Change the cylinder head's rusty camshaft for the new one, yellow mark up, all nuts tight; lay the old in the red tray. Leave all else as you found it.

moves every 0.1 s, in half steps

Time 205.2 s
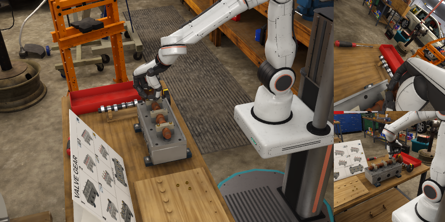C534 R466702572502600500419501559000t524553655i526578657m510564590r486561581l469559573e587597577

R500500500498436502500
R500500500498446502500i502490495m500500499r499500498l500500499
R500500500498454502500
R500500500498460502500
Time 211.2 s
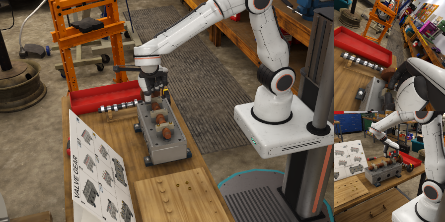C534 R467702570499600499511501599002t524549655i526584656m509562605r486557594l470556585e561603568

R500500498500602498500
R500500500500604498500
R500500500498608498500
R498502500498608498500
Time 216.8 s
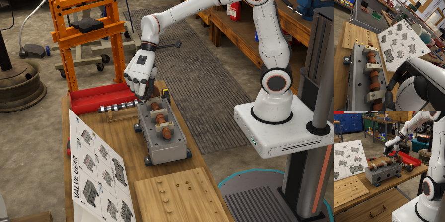C534 R464701571498600500467500406000t524553655i526578657m509564589r485561580l469559573e567601584

R502502498500410496500
R502502498500418496500
R502502500500450496500
hold
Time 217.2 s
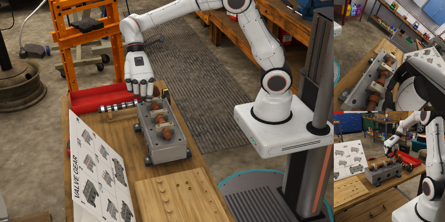C534 R464701570498600499522499402000t525553655i526578657m509564589r485561580l469559573e551608586

hold
R502502502502502498500i501492496
R502502502502510498500t501505498i501496498
R502502502502522500500t500499500i501500500
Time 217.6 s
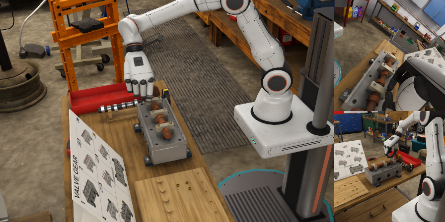C534 R464701570499600499520499402000t525553655i526578657m509564589r485561580l469559573e551608586

R502502502502552500500i500501500
R504502504502580500500t500498500i499502500
R506500506500592502500t500497500i499503500
R504498506500592504500t500496500i499504500
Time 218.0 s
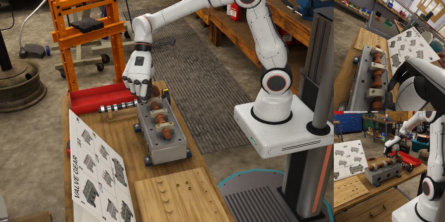C534 R464702570501600500469500405000t524551655i526580656m509564589r485561580l469559573e564602585

R504496504502588504500i500503500
R504496502502582504500t500499500i500503500m500499505r500499502l501498503
R504496502502570504500t500501500m500499508r501495505l501497504
R504496502502560504500m499499508r500497509l501497508
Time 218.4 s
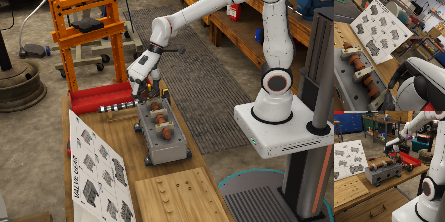C534 R465702571501600499420501440003t524548655i526583656m510563594r486559582l469558575e581598581

R502496502504552504500m499500508r500499505
R502496502504548504500m500500503r500500504l501499505
R502496502502544504500m500500503r500500503
R502498502502540502500m500500503r500499504l500500503
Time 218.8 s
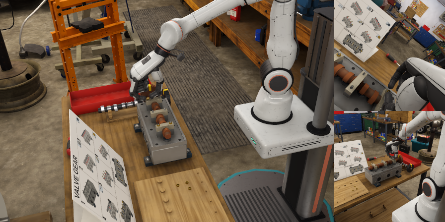C534 R465702571501600499405501470002t524549655i526584657m509563600r486557589l470556581e590597579

R502498500502536502500r500500503
R500498500504534502500m500500503r500500503l500500502
R502496502502534502500m500500502
R502496502502536502500m500499502l501500501
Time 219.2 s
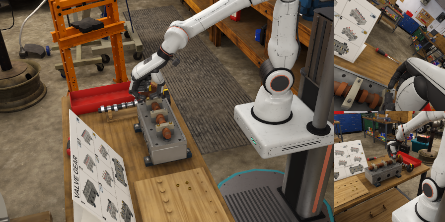C534 R466702571500600499400500500002t524549655i526584657m509562604r486557593l469555584e593597579

R500496502502538500500
R500498500502538500500
R500498500502542500500
R500498500502548500500
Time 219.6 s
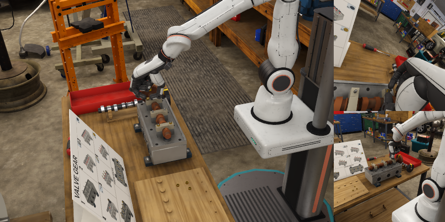C534 R466702572501600499403501526002t524549655i526584657m509562605r486557594l470556585e593597579

R500496498504558500500
R502498498504570500500
R502498498502578502500
R502500496502584500500
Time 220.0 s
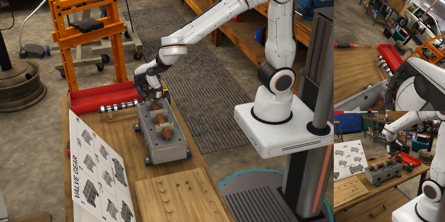C534 R467702571500600499432501573002t524549655i526584657m509562605r486557594l470556585e585597577

R502500496502588498500
R500502496502588498500
R500500498502590498500
R498500498502594498500
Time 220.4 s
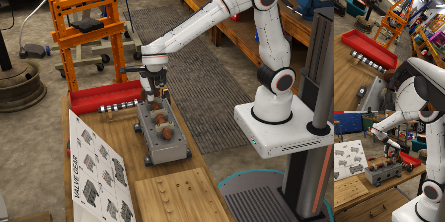C534 R467702570499600499493501600002t524549655i526584657m509562605r486557594l470556585e566601570

R498500498500598498500
R498502498500602496500
R498500500500606498500
R498500500498604498500
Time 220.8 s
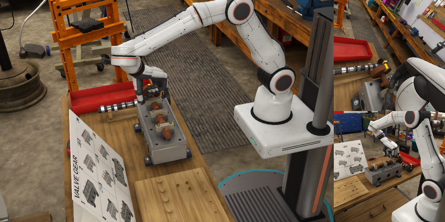C534 R467702569499600500565501576002t524549655i526584657m509562605r486557594l470556585e546611566

R498500502498604498500
R498500504498606500500
R498500504498604500500
R498498504498598500500
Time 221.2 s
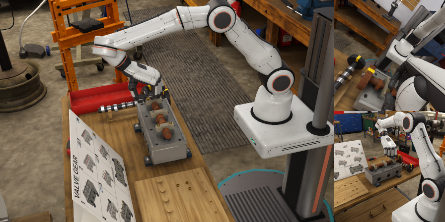C534 R466702569499600500600501507002t524549655i526584657m509562605r486557594l470556585e534619573

R498498502498594500500
R500498504498592502500
R502496504498572502500
R502496504496538502500
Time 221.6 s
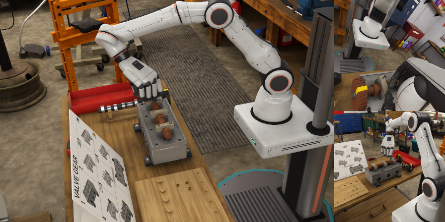C534 R465702569501600501583500445002t524549655i526584657m509562605r486557594l470556585e535618580

hold
hold
R502498502500500502500
hold
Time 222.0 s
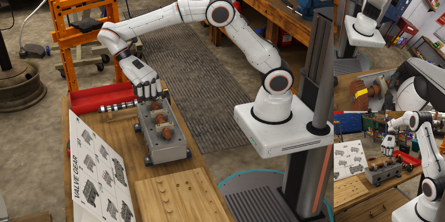C534 R465702570500600499581500441002t524549655i526584657m509562605r486557594l470556585e536617581

hold
R502498500500498500500t500505500i500495500
R502498500500494500500
R502498500500488500500i500495500
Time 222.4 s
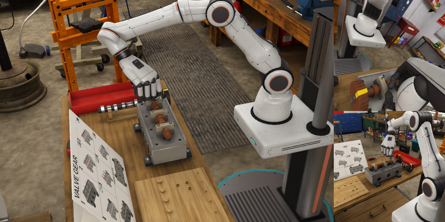C534 R465702570500600499582500443000t524553655i526581657m509562605r486557594l470556585e536617581

R502498500500480500500t500499500i501495500
R502498500500468500500i501495500
R502500500500456500500t500501499i500498499
R504500500502436500500t500504498i500497497m500500498r500500498l500500498
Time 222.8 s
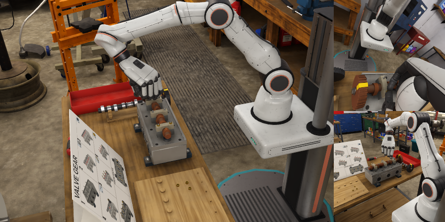C534 R465701569499600498593500463000t524552654i526578658m509561605r486557594l470556585e534619579

R504500500502418500500m500500496r500500496l500500496
R504500500502406500500t501504499i501496499
R504500500502400500500t501505498i501496498m500500496r500501496l501501497
R504500500504398498500i501495498m500500496r500501497l501501497
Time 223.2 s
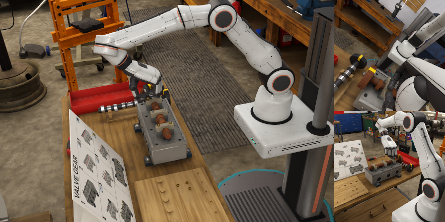C534 R466701569499600497595502530000t525553654i526578657m509562601r486557589l470556581e537617571

R502502502504398498500t501506498i501494498m500500496r500501497
R502502502502398500500t501506497i501494497m500501496r500501497l500501497
R502502502502398500500
R502502502502400500500t501507497i501492497m500501497r499501497l500501497
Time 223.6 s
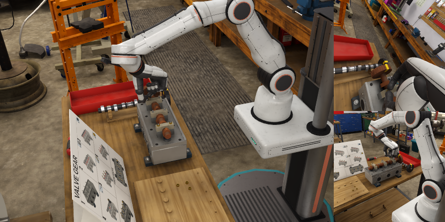C534 R467701570501600498547501588000t524554654i526579656m509563596r486558586l470557577e550609567

R502502502502402500500
R502500502502406502500t501509496i501491496m500500497r499501497
R502502502500410502500
R500502502500410502500t502510495i502490495m500501497r500502497l500501498
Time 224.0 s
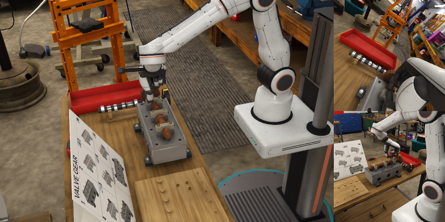C534 R467701571501600499477501597000t524554654i526578657m509563593r486559583l469558575e570600571

R500500502500416502500
R500500502500416502500
R498500502500420502500
R498500502500426502500t502511495m500500498r500501498l500500499
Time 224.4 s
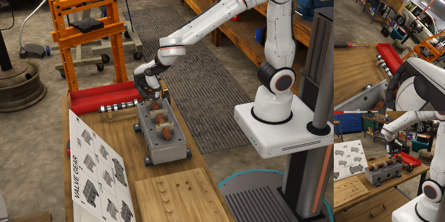C534 R466701571501600500424501564000t524554654i526578657m509564591r486560581l469559574e586597577

R498500500498434502500
R498500500498442502500
R500500500498450502500
R500500500500456502500
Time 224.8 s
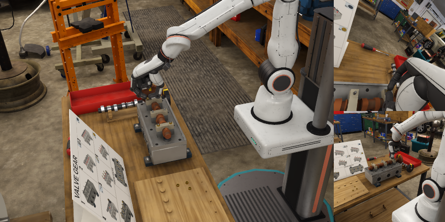C534 R466701572501600500403501524000t524554655i526578657m509564589r486561579l468559573e593597579

R500500500500462502500
R500502500498466502500
R500502500498466500500
R500502500500466500500
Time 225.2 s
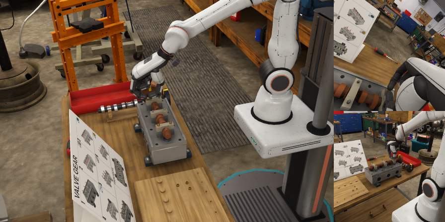C534 R465701571500600501400500496000t524554655i526578657m509564589r486561579l468559573e593597579

R500502500500466500500
R502502500498466500500
R502502500498478500500
hold
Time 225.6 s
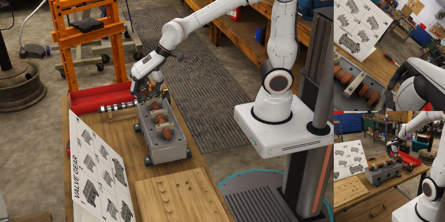C534 R465701571500600501404500473000t524554655i526578657m509564589r486561579l468559573e591597579

hold
R500502498500484500500
R500500498500466500500t502510495i501492496
R500500498500452498500t502509495
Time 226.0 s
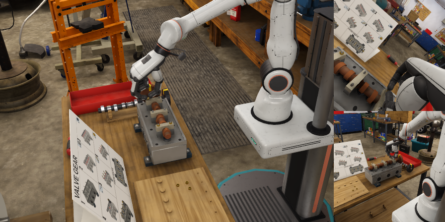C534 R465701571499600501408499461000t524554655i526578657m509564589r486561579l468559573e588597579

R500500498500446498500t502508496i501493497
R500500498498438500500i501494498
R500500498498430500500
R502502498498424498500t502508496
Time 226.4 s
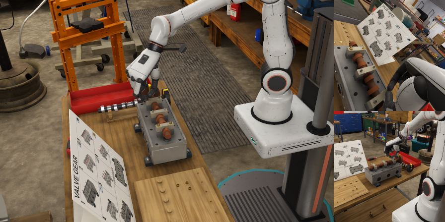C534 R465701571498600501436499423000t524553655i526578657m509564589r486561579l468559573e577598582

R502502498500420498500
R502502498500418498500i501495497
R502502498500416496500
R502502498500416494500
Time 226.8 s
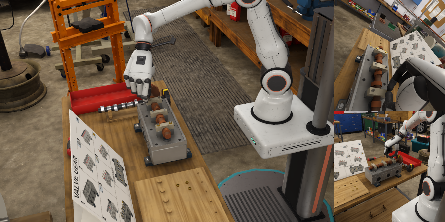C534 R465701570497600500492500400000t524553655i526578657m509564589r486561579l468559573e560604585

R502502498502416496500t502507496i501495498
R502500498502432496500
R502498498502454494500
R504496500502474496500
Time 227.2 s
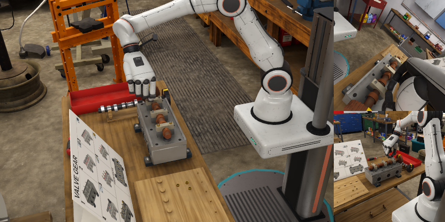C534 R464701570497600499539500408000t525553655i526578657m509564589r486561579l468559573e546610585

R504494500
R504492500
R504492500
R504494500500500498500
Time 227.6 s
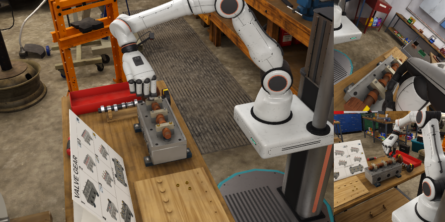C534 R465700570498600499546500411000t525554654i526578658m509564589r486561579l468559573e545611585

R502496502
hold
hold
hold
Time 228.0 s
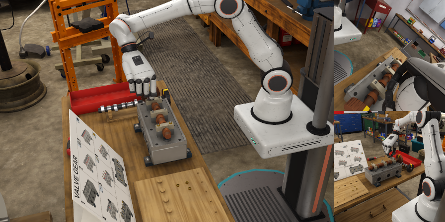C534 R465699570499600499546500411000t525555653i526579658m509564589r486561579l468559573e545611585

R500482494500502500500t500504499i501495497
R494468484500506500500t500503499i501496497l501500500
R478472458500518500500t500502499m500500502r500499501l501500501
R464486430500528500500i501497498m500499503r500499503l501499502
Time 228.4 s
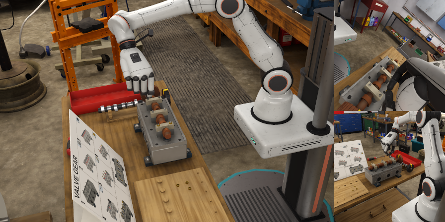C534 R462695565499600499540500408000t525555654i526579658m509564589r486561579l469559573e545611584

R466496410500536500500t499501499i500497498m500499505r500499504l501499503
R478498400500540502500t500501500m500499504r500499504l501499503
R502498398500540504500i500498499m500499504r500499503l501499503
R520498396498538506500m500500503r500499503
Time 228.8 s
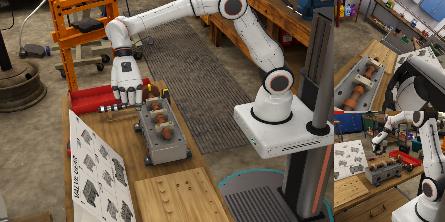C534 R457695545501600501513501401000t525554654i526578657m509562594r486559584l469558576e548609578

R530498398498538506500m500500503l501499502
R532496400498538504500m500500503r500499502
R534496398496538504500l501500502
R534498398496538504500
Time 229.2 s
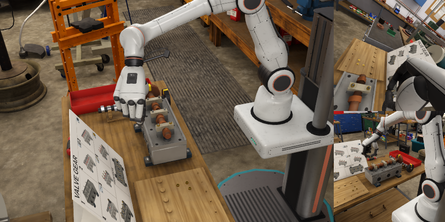C534 R463695522501600501485501401000t525554654i526579658m509562598r486558587l470557579e560603573

R536500400498540504500r500500501
R538506402498540504500m499500501
R544524412498540504500
R550544426498540504500t500501500
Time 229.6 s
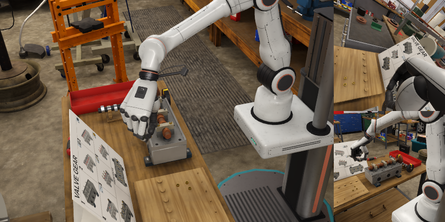C534 R471697501501600501456502410000t525554654i526579658m509562598r486558588l470557580e571600570

R554562440496538504500
R556572450498536504500
R548566462498532504500
R542554470498526504500
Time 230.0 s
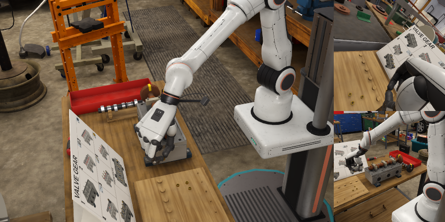C534 R482712490500600501433501426000t525554654i526578657m509562599r486558588l470557580e576599568

R536546476498522502500
R530540478500520502500
R526534480500516502500
R524532482500514500500
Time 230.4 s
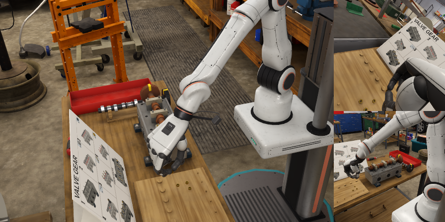C534 R488721484500600501423500437000t525554654i526578657m509562599r486558588l470557580e576600565

R522532486500514500500
R520530486498512500500
R518532486498510502500
R516538490500510500500
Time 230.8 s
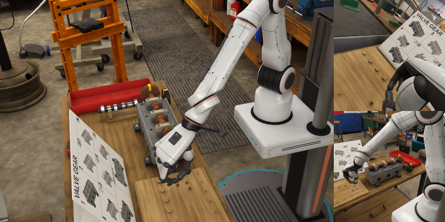C534 R492728481500600500417500444000t525554654i526578657m509562599r486558588l470557580e575601561

R512538494500508500500
R504532498
R502524500
R502516502
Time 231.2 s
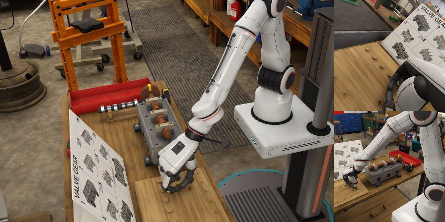C534 R494736479500600501415500447000t525554654i526578657m509562599r486558588l470557580e572602556

R502510502
hold
R500500502
hold
hold
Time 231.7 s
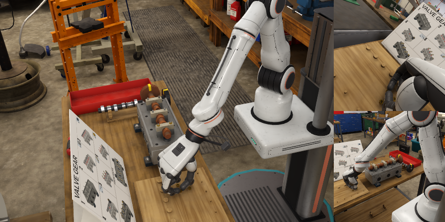C534 R494737479500600500415500447000t524554655i526578657m509562599r486558588l470557580e571603556

R500496504
R500492504t500501500i500499500
R500486502t500499500i500501500
R500478502500504500500t500498500i500502500
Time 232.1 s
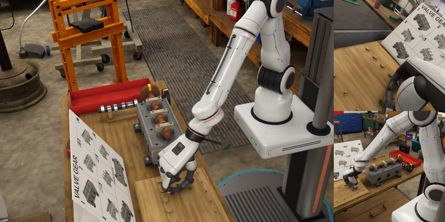C534 R494736480500600500415500447000t525554655i526578657m509562599r486558588l470557580e572602557

R502466508500512500500t500496500i500503500
R502454516500524500500i499505500m500500503r500500503l500499502
R500444526500546500500
R498440534500564500500m500500503l500499503
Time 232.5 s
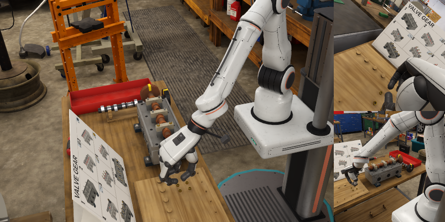C534 R494727483500600500406500465001t524550655i526583657m509562601r486558590l470556581e577600561

R498438536502570500500m500500503r499500503l500500503
R498440536502572500500i500500499m500500503
R498442538502572500500m500500503r500499502l500500502
R498442538504572498500r500499501
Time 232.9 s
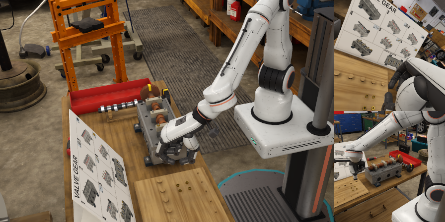C534 R493714490499600498402500519001t524550655i525584657m509561604r486558593l469556584e581599562

R496440536504572498500r500499501
R496442536504574498500
R498442538504576498500
R498446538502576498500
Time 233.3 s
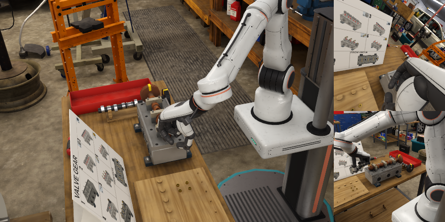C534 R493701498500600499427501568001t524550655i525584656m509561605r486557594l469556585e578601558

R496460538502584498500
R496474540502592496500
R496490540504596496500
R494498540504600498500
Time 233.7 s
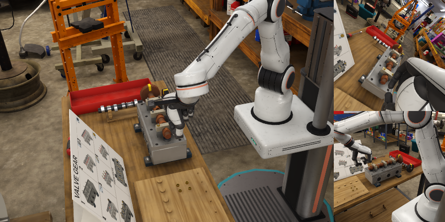C534 R492694506500600498485501599001t524550655i525584656m509561605r486557594l469556585e568605551

R494504540502602498500
R494502542500602496500
R494502542500602496500
R494502542500602498500
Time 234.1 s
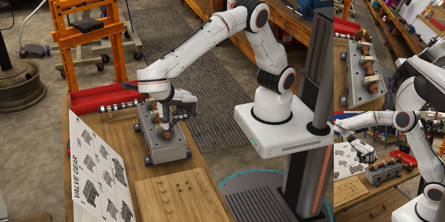C534 R491694514500600499558501581001t524550655i525584656m509561605r486557594l469556585e555611548

R494502542500602498500
R494498544498600498500
R494500544498598498500
R494502544498596500500
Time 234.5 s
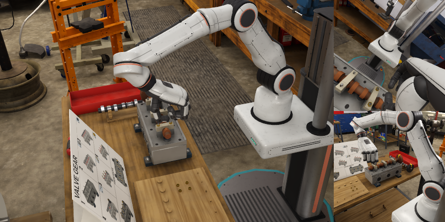C534 R489695522500600499598500518001t524550655i525584656m509561605r486557594l469556585e549612557

R494518534498578500500
R496530524498552500500
R500532514498526500500
R502526508
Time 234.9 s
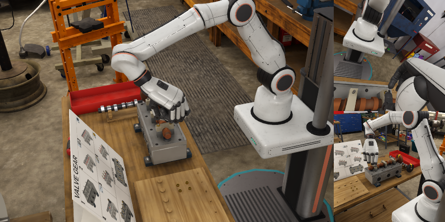C534 R488700528500600500597500476001t524550655i525584656m509561605r486557594l469556585e549610563

R502514502
hold
hold
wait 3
R500498504
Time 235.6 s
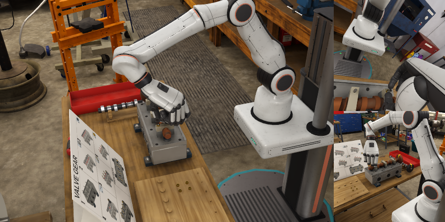C534 R488702528500600499597500476001t524550655i525584656m509561605r486557594l469556585e548610564

hold
hold
hold
Rt500505500i500495500
hold
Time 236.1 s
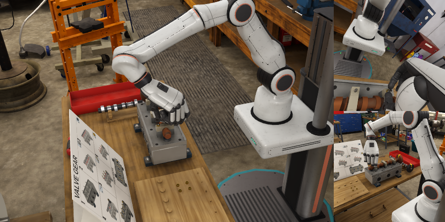C534 R488702528500600499597500476000t525552655i526582657m509561605r486557594l469556585e548610564

hold
R502498502500498500500t500503500i501495500
R502498502500496500500t500499500i501495500
R502498502500490500500i500499499
